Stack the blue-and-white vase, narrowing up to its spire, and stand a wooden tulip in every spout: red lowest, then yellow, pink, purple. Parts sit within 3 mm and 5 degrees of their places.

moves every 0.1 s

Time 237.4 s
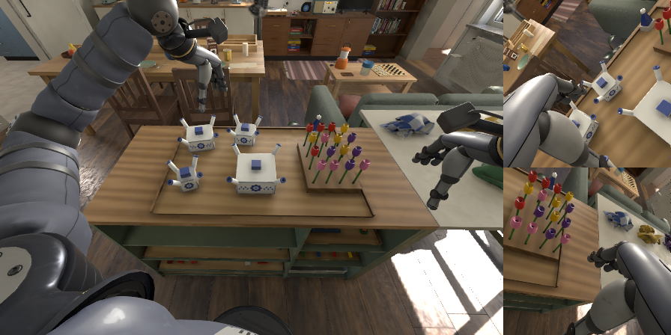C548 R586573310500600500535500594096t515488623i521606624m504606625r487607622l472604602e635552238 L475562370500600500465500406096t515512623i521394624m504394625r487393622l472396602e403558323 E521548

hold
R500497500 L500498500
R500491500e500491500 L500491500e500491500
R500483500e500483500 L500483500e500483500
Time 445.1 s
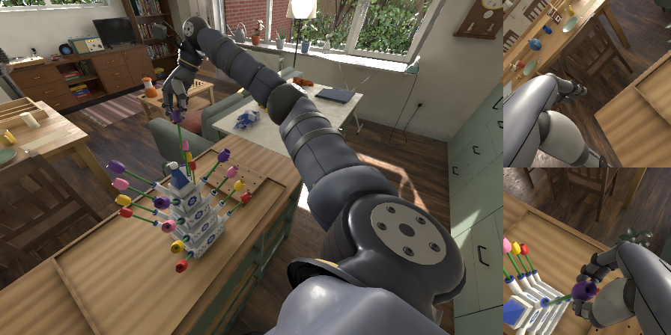C543 R444569382509582444414535538019t515529624i524563626m506562625r490542556l478542551e520549355 L363562261500600500572500431096t515512623i521394624m504394625r487393622l472396602e378558176 E454543

R498499499499500500500
hold
R501500501
Re501496500
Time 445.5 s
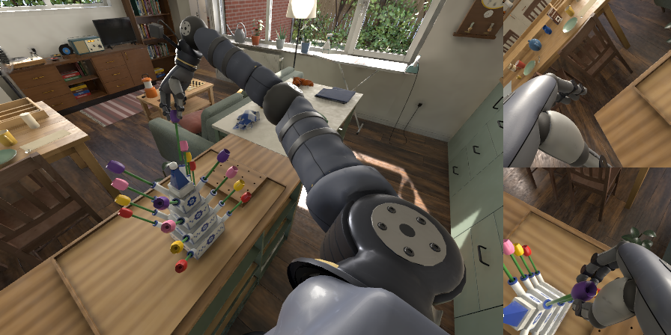C543 R443569381509582443414536537019t515529624i524563626m506562625r490542556l478542551e518548355 L363562261500600500572500431096t515512623i521394624m504394625r487393622l472396602e378558176 E454543

hold
hold
R501504498503500501500
R502507496505500501500
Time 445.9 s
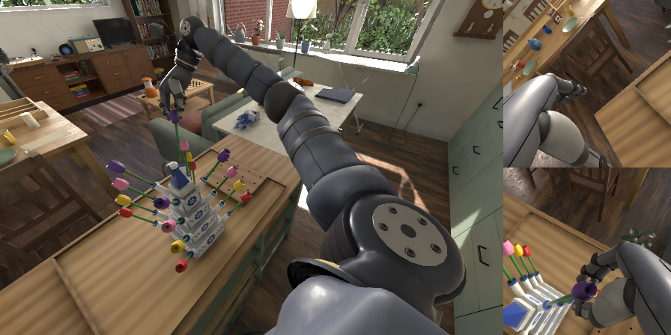C543 R443569381509583445414534538019t515529624i524563626m506562625r490542556l478542551e520548355 L363562261500600500572500431096t515512623i521394624m504394625r487393622l472396602e378558176 E454543

R503509494
R502510493
R501514490
R501516489
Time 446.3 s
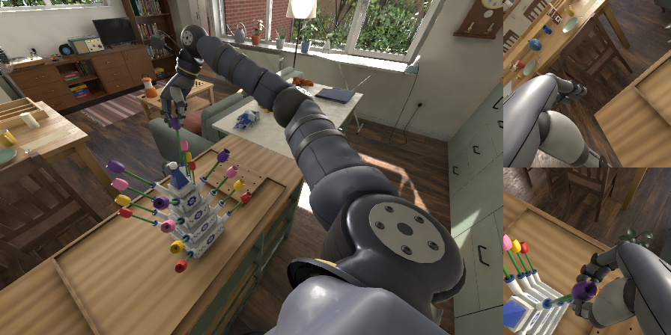C543 R444574378509584447414533539019t515529624i524563626m506562625r490542556l478542551e525552356 L363562261500600500572500431096t515512623i521394624m504394625r487393622l472396602e378558176 E454543

R501514490
R502511492500500501500
R501506495
Ri498489497r500501500
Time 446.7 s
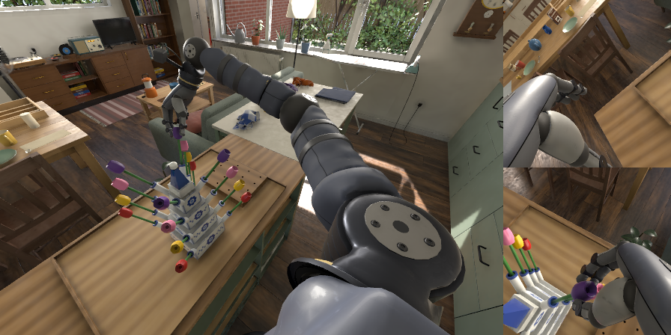C543 R444579375508585447414533539019t515529624i524563626m506562625r490542556l478542551e529555357 L363562261500600500572500431096t515512623i521394624m504394625r487393622l472396602e378558176 E454543

R500500500
hold
Rt502513496i498492497m500495498
Rt501505499i499497499m500498499
R500499501t500499500i500501500m500501500
Rt500498500i500502500m500502500
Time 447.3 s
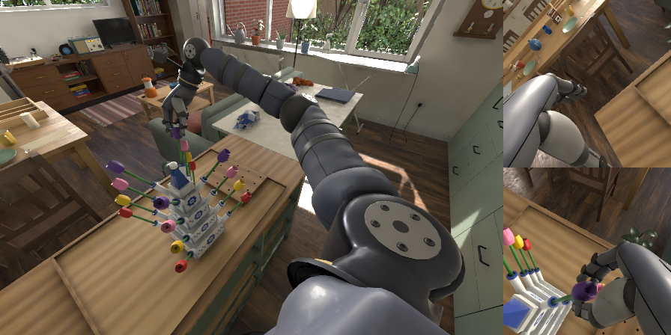C543 R444579375508584447414533539021t515527625i524564626m505563625r490543556l478542551e529555357 L363562261500600500572500431096t515512623i521394624m504394625r487393622l472396602e378558176 E454543

Rt500497500i500503500m500503500
Rt500496500i500504500m500504500
R500498501t500489500i500512500m500512500r500498503l501498502
R500491505t500486500i500516500m500516500r500497504l500499502
